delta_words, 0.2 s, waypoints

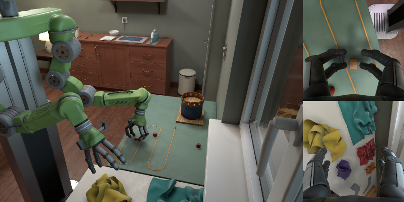R -160 610 607, 48 82 -31, 69 -57 -44, 126, tips 18 -74 147, 18 74 147, -18 74 147, -18 -74 147. L -93 820 1022, -18 95 -25, -81 0 59, 30, tips 18 23 131, 18 -23 131, -18 -23 131, -18 23 131. Base. Camera 1638, 0 49 87, 100 0 0

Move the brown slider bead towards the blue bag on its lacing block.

R right 0 tipaway 0t500500500i500500500m500500500r500500500 L down 10 tipaway 0 open 1t500500500i500499500m500499500r500501500 B500500500
